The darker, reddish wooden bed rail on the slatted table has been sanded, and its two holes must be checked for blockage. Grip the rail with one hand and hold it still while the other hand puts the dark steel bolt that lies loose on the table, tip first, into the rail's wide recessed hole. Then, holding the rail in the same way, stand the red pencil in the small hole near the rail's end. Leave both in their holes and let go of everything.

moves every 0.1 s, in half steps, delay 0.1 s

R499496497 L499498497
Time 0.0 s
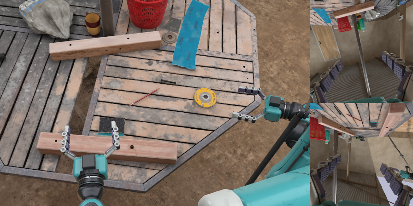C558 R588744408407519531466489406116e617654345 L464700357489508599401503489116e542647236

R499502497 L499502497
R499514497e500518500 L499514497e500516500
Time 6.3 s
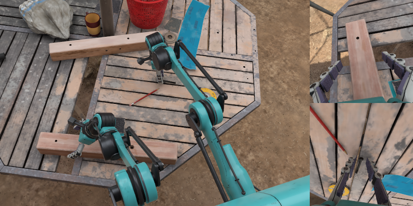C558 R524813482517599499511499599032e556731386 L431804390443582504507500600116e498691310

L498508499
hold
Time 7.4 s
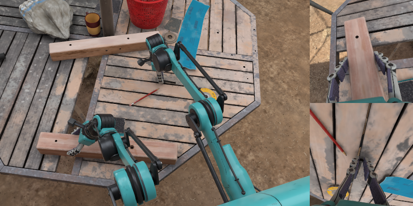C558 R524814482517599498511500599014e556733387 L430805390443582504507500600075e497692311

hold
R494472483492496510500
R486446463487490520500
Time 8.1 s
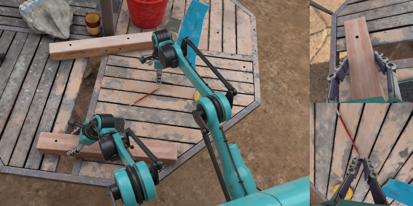C558 R520802471499599488500512599014e560719383 L430805390443582504507500600074e497692311

R457412371477470554500
R454416367480470557500
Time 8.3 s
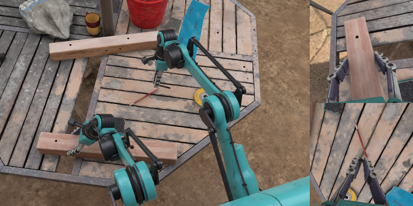C558 R517795461485597481490517598014e563708378 L430805390443582504507500600074e497693312

R453422362482470558500
R452426359483470559500
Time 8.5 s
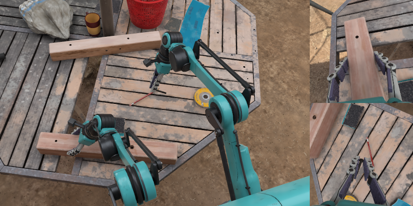C558 R513788450471592474478520596014e566700373 L430805390443582504507500600074e497693312

R453430358485472560500
R454436356486472563500
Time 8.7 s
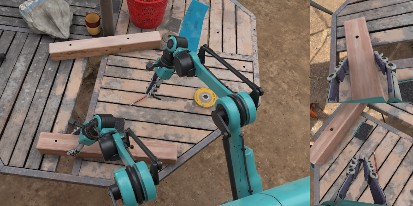C558 R508782438459585468467519592014e569693367 L430805390443582504507500600074e497693312

R454442356488474564500
R457450355489474565500
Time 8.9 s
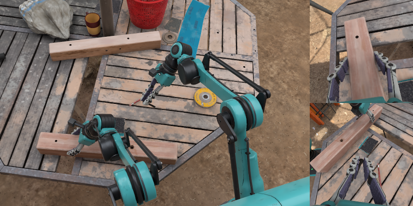C558 R504777426447575461456515589014e571688362 L430805390443582504507500600074e497693312

R458462356487476566500
R460474361486478563500
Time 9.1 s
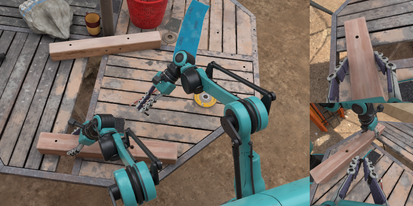C558 R501773414437563455448508585014e572684358 L430805390443582504507500600074e497693312

R470488385485482551500
R480496416486488538500
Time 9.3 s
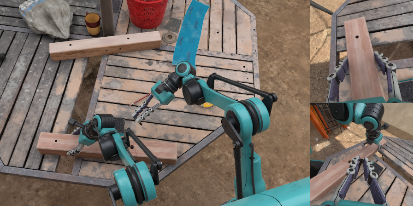C558 R497772403429549449442501582014e573683356 L430805390443582504507500600074e497693312

R489500450490492522500
hold
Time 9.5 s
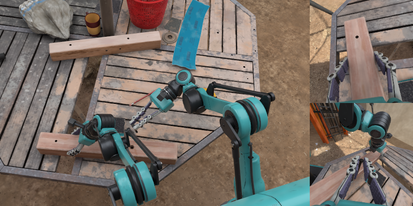C558 R496772396426539445440498580014e572684357 L430805390443582504507500600074e497693312

R499498490498498504500
hold
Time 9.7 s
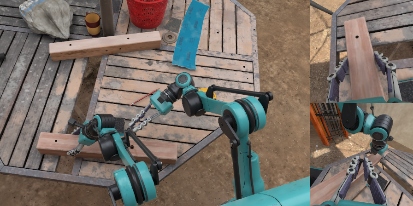C558 R495772395426537444439498579014e571685358 L430805390443582504507500600074e497693312

hold
hold
hold
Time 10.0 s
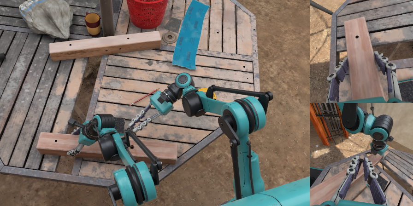C558 R495772394426537444439498579014e571685358 L430805390443582504507500600074e497693312

R499496497
R497496496
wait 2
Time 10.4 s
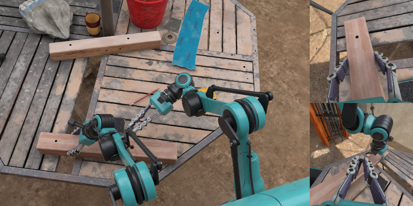C558 R495772394426537444439498579014e571685358 L430805390443582504507500600074e497693312

hold
R499504486499498506500
R497512473495498513500
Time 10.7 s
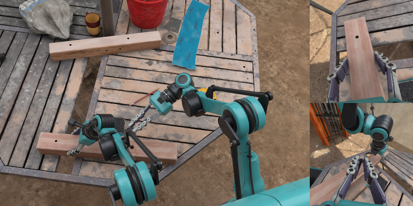C558 R495772394426536444439498579014e571685358 L430805390443582504507500600074e497693312

R497528464491498520500
R500540463490496522500
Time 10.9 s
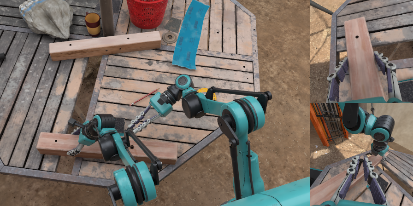C558 R495773393425534443439497579014e570686359 L430805390443582504507500600074e497693312

R502544471490496518500
R503538481493498512500
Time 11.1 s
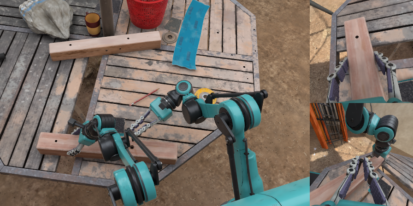C558 R494776389423527442438495579014e569689363 L430805390443582504507500600074e497693312

R503524490
hold
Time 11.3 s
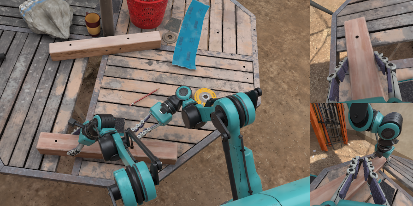C558 R495780388423522440438494578014e567693367 L430805390443582504507500600074e497693312

hold
hold
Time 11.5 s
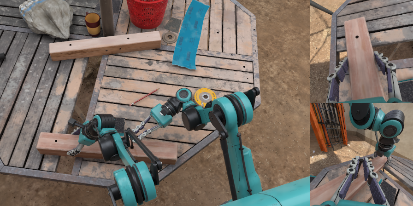C558 R495782387422521440438494578014e567694368 L430805390443582504507500600074e497693312

hold
R500502500
R500508500
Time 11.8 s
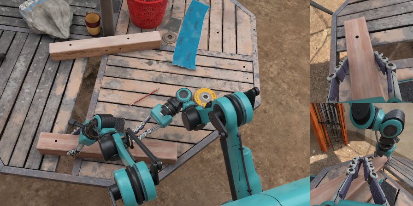C558 R495782387423521440438494578014e567694368 L430805390443582504507500600074e497693312

R500512500
R499512497
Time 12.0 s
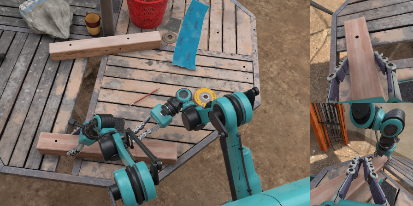C558 R495783388423521440438494578014e567695368 L430805390443582504507500600074e497693312

hold
R499502497
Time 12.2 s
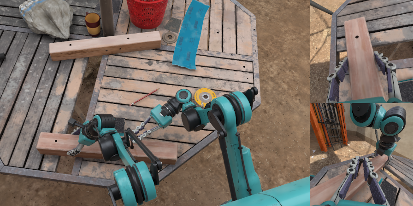C558 R495784388423521440438494578014e567696369 L430805390443582504507500600074e497693312

hold
hold
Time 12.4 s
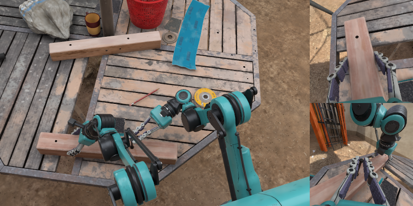C558 R495784388423521440438494578014e566696370 L430805390443582504507500600074e497693312

R501506498
R501514498
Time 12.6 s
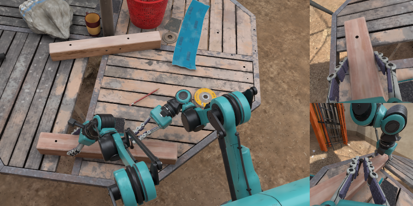C558 R495785388423521440438494578014e566696370 L430805390443582504507500600074e497693312

R501524498
R499532497
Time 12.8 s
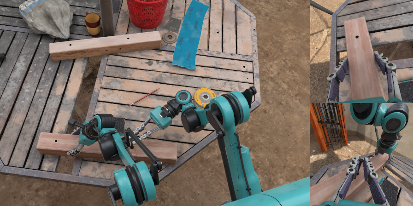C558 R495786388423521440438494578014e566697370 L430805390443582504507500600074e497693312

R499538497
R499542497
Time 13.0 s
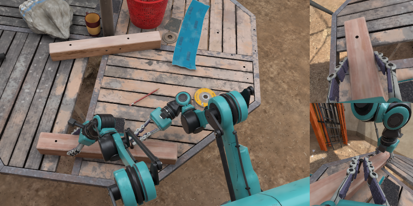C558 R495789387422521440438494578014e565699372 L430805390443582504507500600074e497693312

R500540500
R500538500
